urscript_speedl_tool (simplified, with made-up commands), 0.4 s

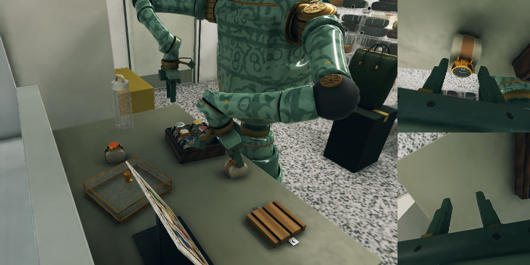R -99 425 1046, 0 100 0, 37 0 -93, 41. L 130 480 698, 39 91 15, -35 0 94, 49. Base. Camera 539, 2 49 87, 100 -3 0

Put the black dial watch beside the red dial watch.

right: speedl(in_tool([0.000, 0.000, 0.000, 0.00, 0.00, 0.00]), a=5)
right: rq_move(161)
left: speedl(in_tool([0.000, 0.001, 0.000, 0.00, 0.00, 0.00]), a=5)
left: rq_move(157)
set_base([0.000, 0.000, 0.000])
